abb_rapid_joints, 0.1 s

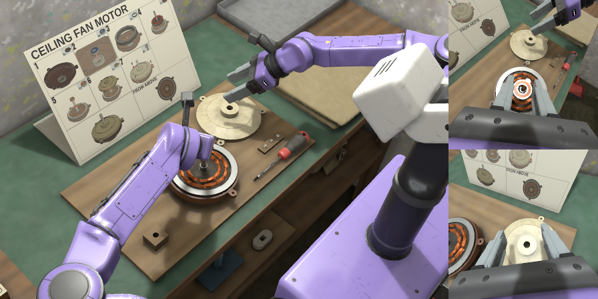R joints 124 71 41 102 104 30 -26, 605 -320 944, 61 40 -68, 55 -83 0, 64. L joints 90 29 90 106 63 52 5, 512 -94 997, 32 -65 -69, -90 -45 0, 34. Torso joints 728. Base. Camera -27 532 1924, 39 -53 -75, -74 -66 8
T_ROB_R: MoveAbsJ [123.8,70.6,41.0,101.9,103.6,29.6,-25.7], vmax, fine, tool0;
T_ROB_R: g_MoveTo 64.3;
T_ROB_L: MoveAbsJ [89.8,28.9,89.8,105.5,62.6,51.9,5.1], vmax, fine, tool0;
T_ROB_L: g_MoveTo 33.9;
Set_torso [728.1];
Set_base [0.0,0.0,0.0];

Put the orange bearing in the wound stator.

T_ROB_R: MoveAbsJ [123.8,70.5,40.9,101.9,103.4,29.6,-25.5], vmax, fine, tool0;
T_ROB_L: MoveAbsJ [90.4,23.6,88.6,103.3,55.2,53.4,15.2], vmax, fine, tool0;
T_ROB_L: g_MoveTo 24.0;
